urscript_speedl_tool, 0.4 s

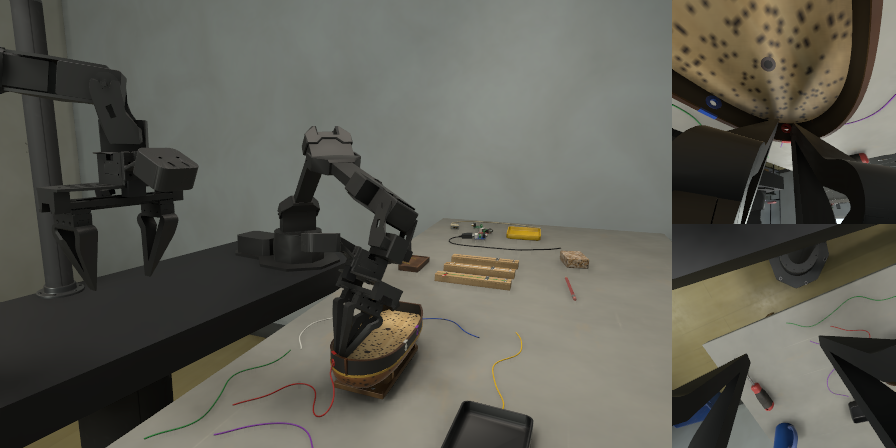R -243 152 514, -1 100 -2, 55 2 84, 66. L 5 287 599, -40 86 -31, 31 -19 -93, 13. Camera 355, 0 19 98, 100 1 0

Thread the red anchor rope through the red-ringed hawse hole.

speedl(in_tool([0.000, 0.000, 0.000, 0.00, 0.00, 0.00]), a=5) # right
rq_move(0) # right
speedl(in_tool([0.002, 0.004, 0.014, 0.00, -0.04, 0.01]), a=5) # left
rq_move(205) # left
